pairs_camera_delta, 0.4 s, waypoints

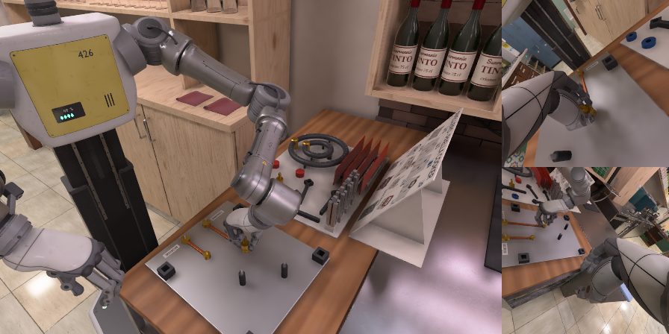R -268 204 525, 4 82 57, 100 -5 0, 38, tips 14 24 134, 25 78 135, 6 78 135, -11 78 131. L -13 202 815, 4 82 57, 82 29 -49, 16, tips 16 -35 134, 26 -67 135, 7 -67 135, -11 -46 60. Base. Camera 676, -5 -82 -58

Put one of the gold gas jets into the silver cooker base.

R: position x=-1 y=+0 z=+0 grip=+1 thumb thumb_x=+0 thumb_y=+0 thumb_z=+0 index index_x=+0 index_y=+0 index_z=+0 middle middle_x=+0 middle_y=+0 middle_z=+0 ring ring_x=+0 ring_y=+0 ring_z=+0 | L: position x=+0 y=+0 z=-1 rotation rx=+1.5 ry=+13.0 rz=+8.6 grip=-15 thumb thumb_x=+1 thumb_y=-11 thumb_z=-3 index index_x=-1 index_y=+5 index_z=-2 middle middle_x=+0 middle_y=+5 middle_z=-2 ring ring_x=+0 ring_y=+1 ring_z=+1 | base forward=+0 left=+0 turn_left=+0.0
